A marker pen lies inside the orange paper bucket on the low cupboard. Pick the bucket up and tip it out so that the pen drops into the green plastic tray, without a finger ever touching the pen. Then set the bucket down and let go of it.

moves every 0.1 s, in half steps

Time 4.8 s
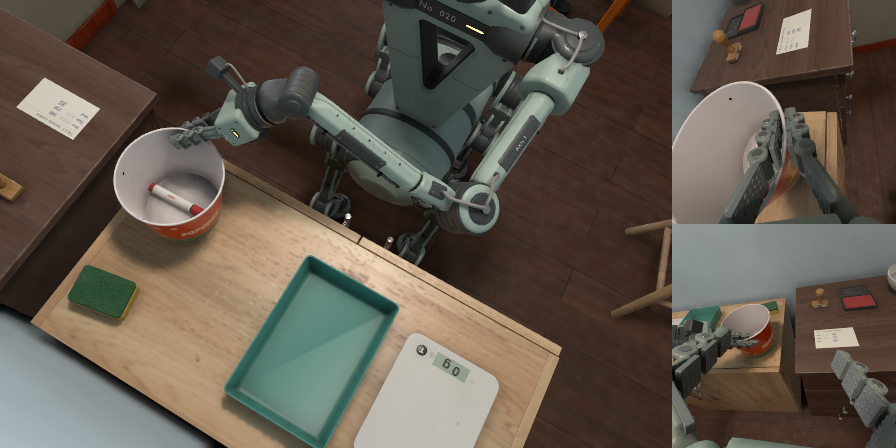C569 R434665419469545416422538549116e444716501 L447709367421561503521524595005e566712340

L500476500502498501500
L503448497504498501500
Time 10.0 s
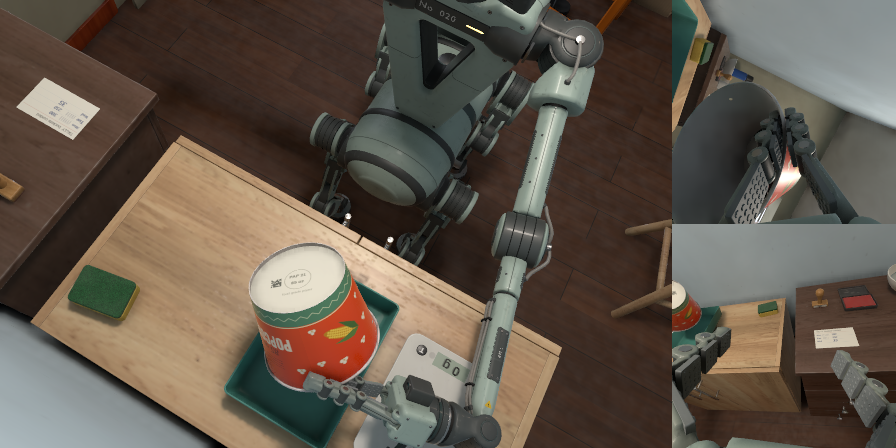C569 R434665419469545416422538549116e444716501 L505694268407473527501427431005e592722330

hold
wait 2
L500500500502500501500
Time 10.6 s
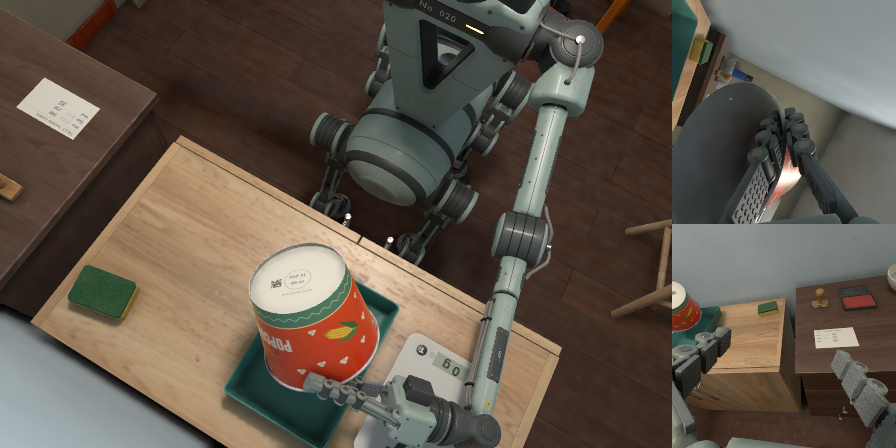C569 R434665419469545416422538549116e444716501 L505694268408473527501428431005e592723330

hold
hold
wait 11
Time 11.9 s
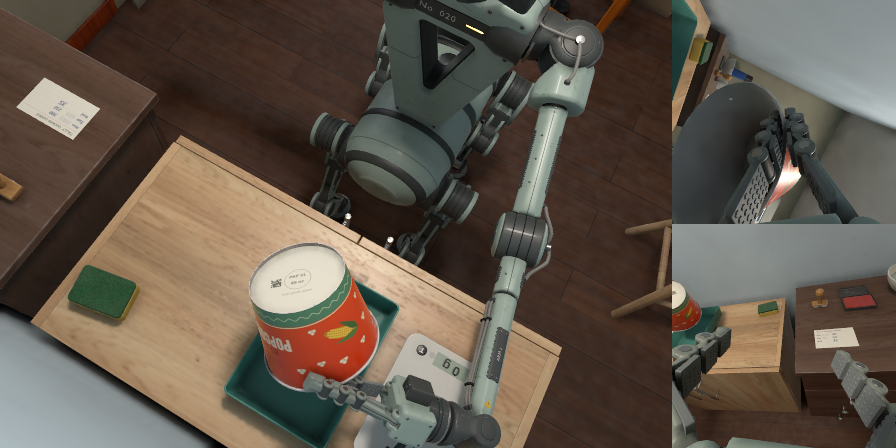C569 R434665419469545416422538549116e444716501 L505694268408473527501428431005e592723330

hold
hold
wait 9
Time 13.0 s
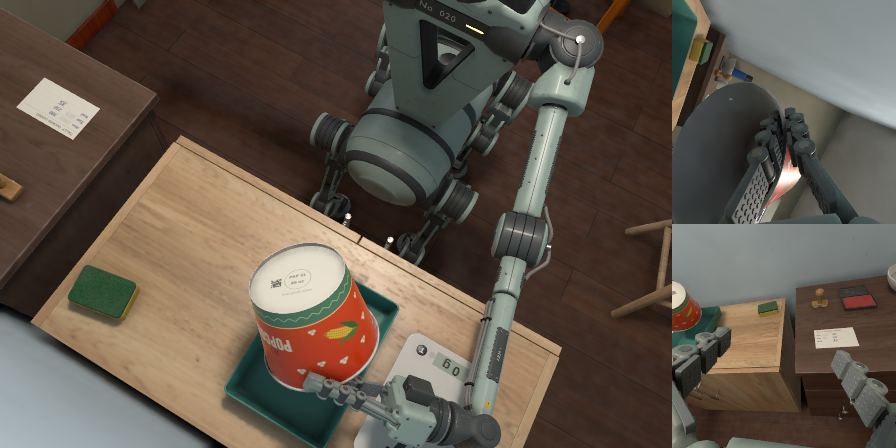C569 R434665419469545416422538549116e444716501 L505694268408473527501428431005e592723330

hold
hold
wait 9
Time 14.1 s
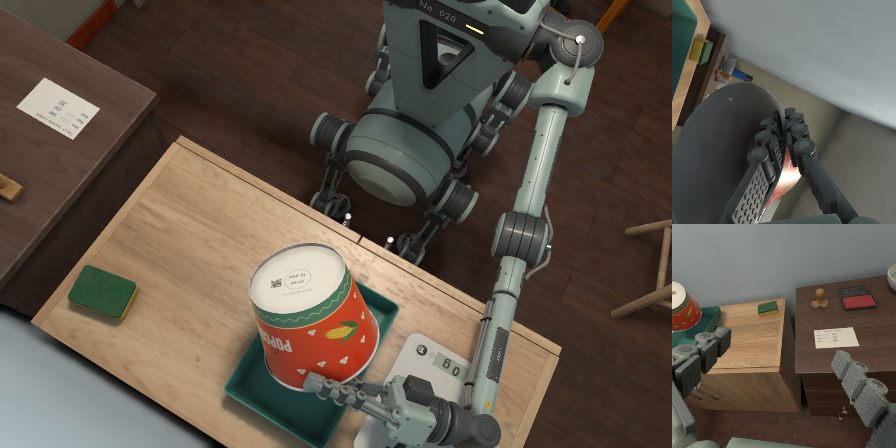C569 R434665419469545416422538549116e444716501 L505694268408473527501428431005e592723330

hold
hold
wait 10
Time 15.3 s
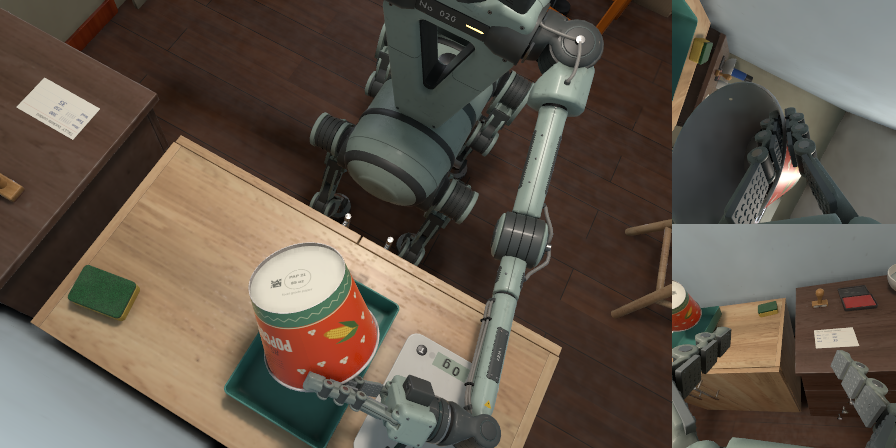C569 R434665419469545416422538549116e444716501 L505694268408473527501428431005e592723330

hold
hold
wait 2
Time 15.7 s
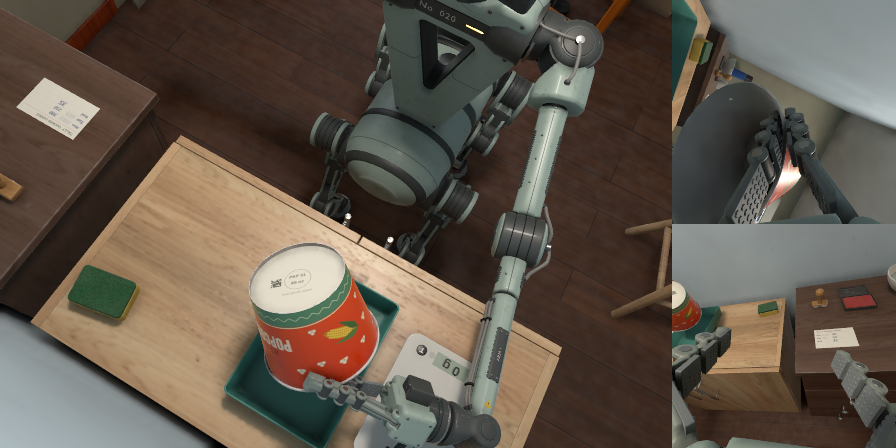C569 R434665419469545416422538549116e444716501 L505694268408473527501428431005e592723330

hold
hold
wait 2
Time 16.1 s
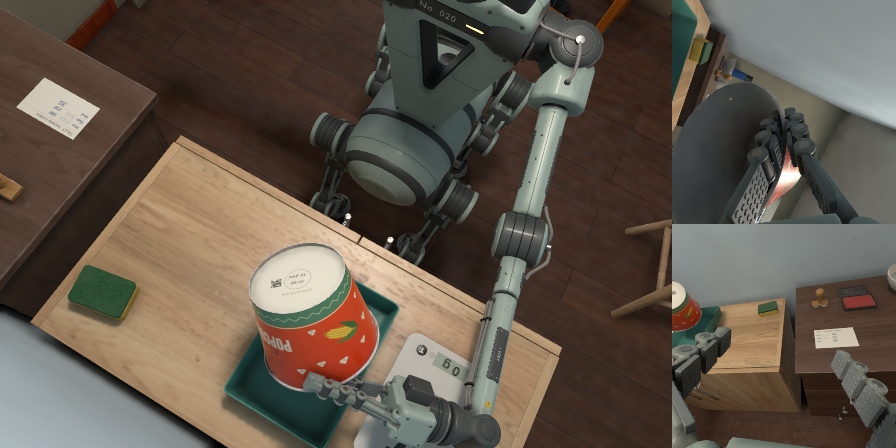C569 R434665419469545416422538549116e444716501 L505694268408473527501428431005e592723330

hold
hold
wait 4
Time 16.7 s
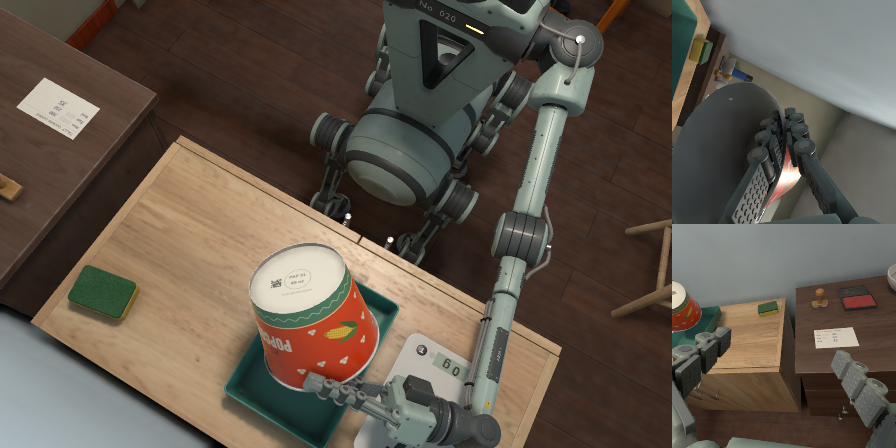C569 R434665419469545416422538549116e444716501 L505694268408473527501428431005e592723330

hold
hold
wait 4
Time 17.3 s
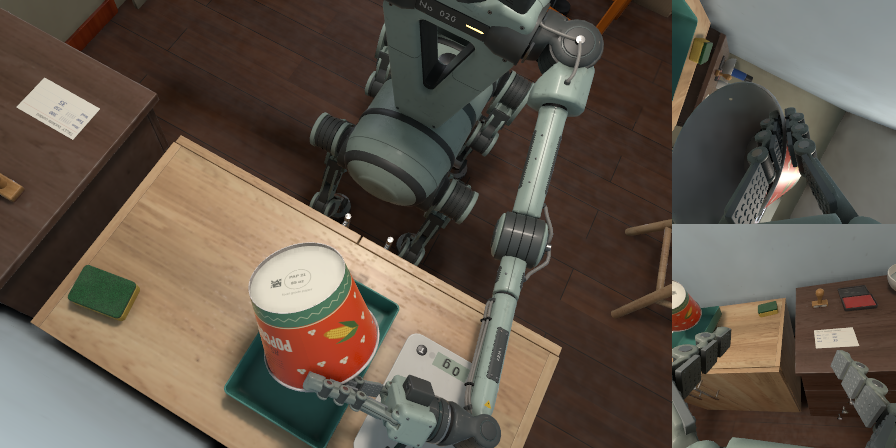C569 R434665419469545416422538549116e444716501 L505694268408473527501428431005e592723330

hold
hold
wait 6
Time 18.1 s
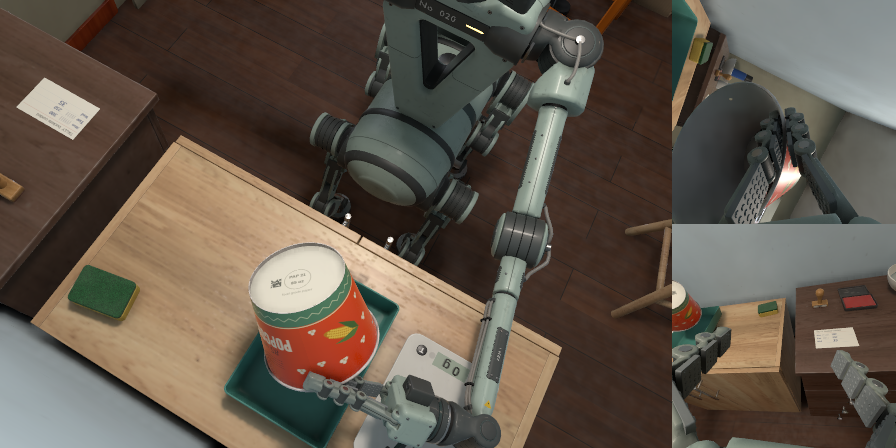C569 R434665419469545416422538549116e444716501 L505694268408473527501428431005e592723330

hold
hold
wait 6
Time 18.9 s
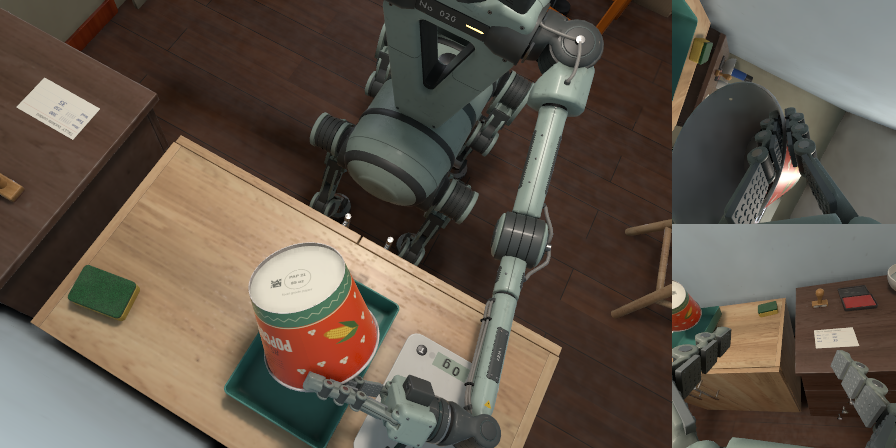C569 R434665419469545416422538549116e444716501 L505694268408473527501428431005e592723330

hold
hold
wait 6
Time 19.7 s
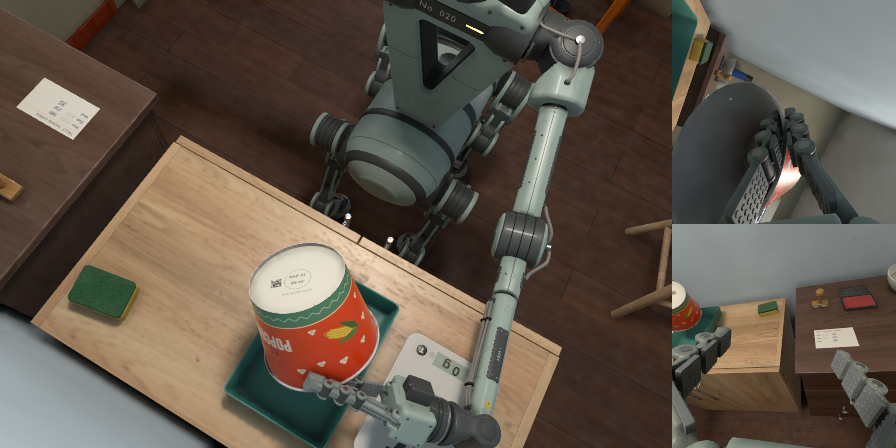C569 R434665419469545416422538549116e444716501 L505694268408473527501428431005e592723330

hold
hold
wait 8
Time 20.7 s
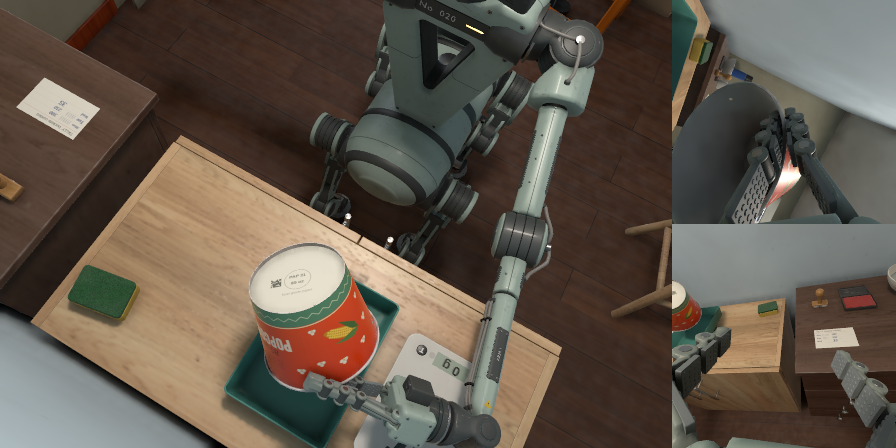C569 R434665419469545416422538549116e444716501 L505694268408473527501428431005e592723330

hold
hold
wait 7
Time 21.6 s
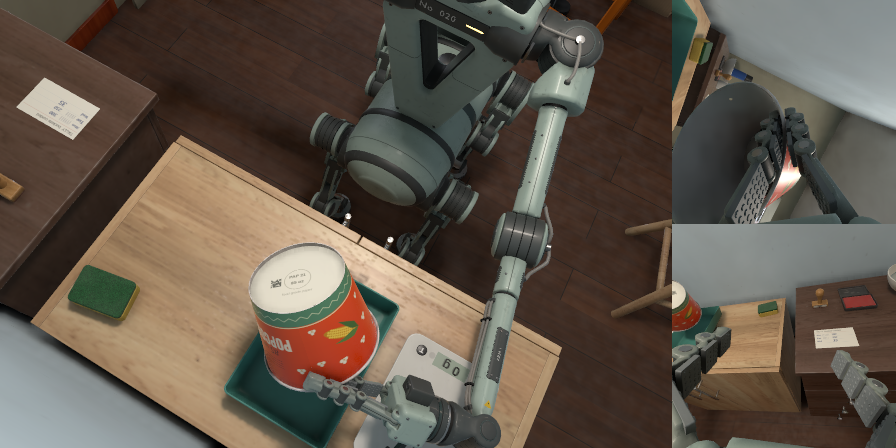C569 R434665419469545416422538549116e444716501 L505694268408473527501428431005e592723330

hold
hold
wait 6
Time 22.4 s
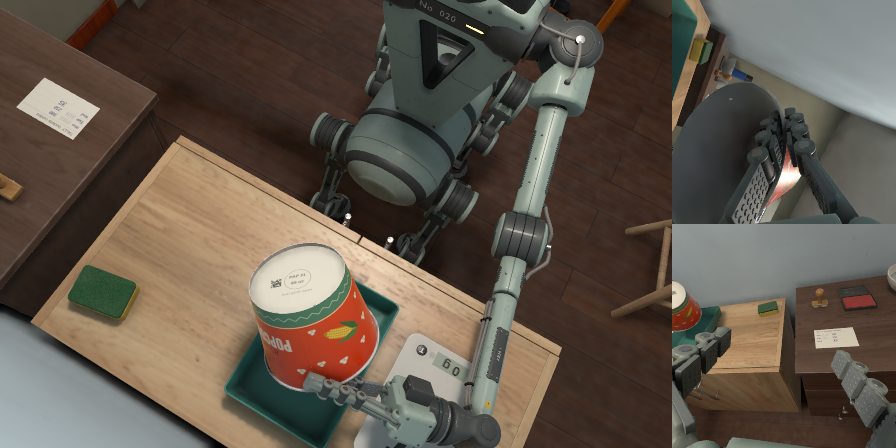C569 R434665419469545416422538549116e444716501 L505694268408473527501428431005e592723330

hold
hold
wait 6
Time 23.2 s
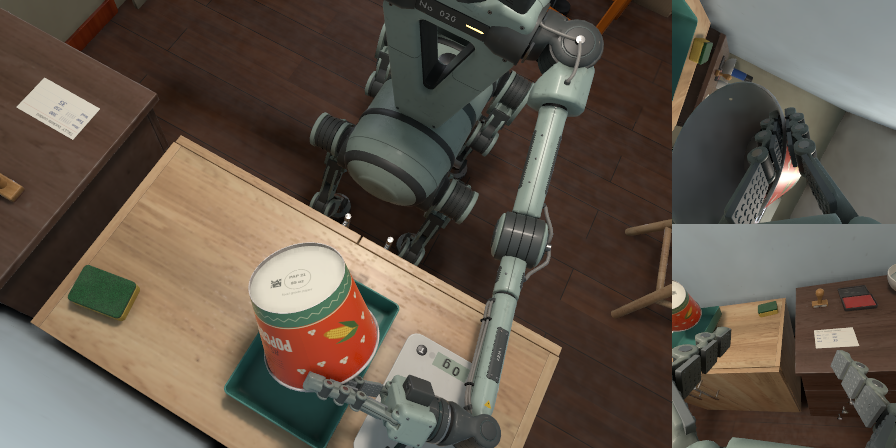C569 R434665419469545416422538549116e444716501 L505694268408473527501428431005e592723330

hold
hold
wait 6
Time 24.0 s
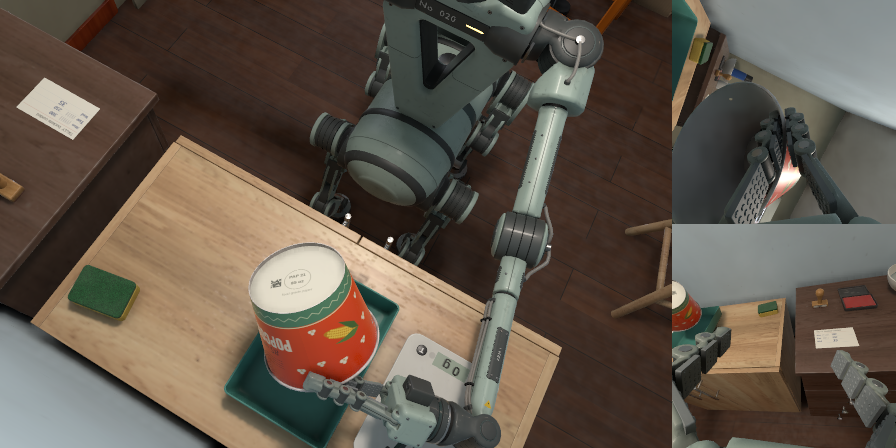C569 R434665419469545416422538549116e444716501 L505694268408473527501428431005e592723330

hold
hold
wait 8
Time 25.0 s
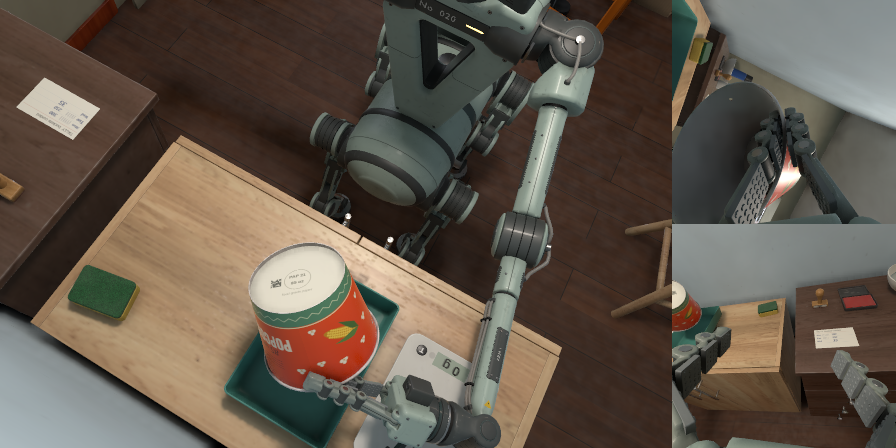C569 R434665419469545416422538549116e444716501 L505694268408473527501428431005e592723330

hold
hold
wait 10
